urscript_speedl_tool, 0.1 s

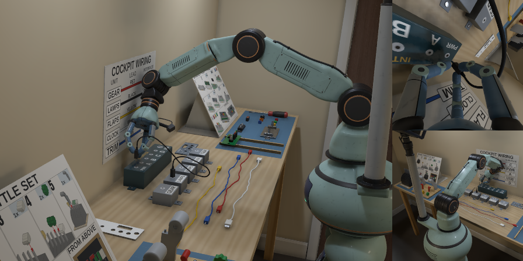R -149 523 1484, -14 74 -65, -17 -67 -73, 16, tips 0 -23 147, 12 4 145, -12 4 145. Base. Camera 636, 2 29 96, 100 -7 0

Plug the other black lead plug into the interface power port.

speedl(in_tool([0.013, -0.054, 0.034, 0.00, 0.00, 0.00]), a=5)
rq_move(254)
set_thumb([0.000, 0.000, 0.000])
set_index([0.000, 0.000, 0.000])
set_middle([0.000, 0.000, 0.000])
set_base([0.000, 0.000, 0.00])
